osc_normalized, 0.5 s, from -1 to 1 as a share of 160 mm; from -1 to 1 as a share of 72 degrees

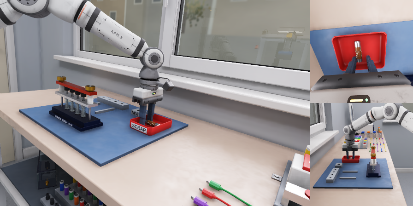R 615 -419 30, 1 0 -100, -100 2 -1, 30. Base. Camera 68 -847 284, 78 57 -26, 61 -79 10

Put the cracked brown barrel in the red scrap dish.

[-0.002, 0.003, 0.534, 0.000, 0.000, 0.000, 0.19, 0.000, 0.000, 0.000]
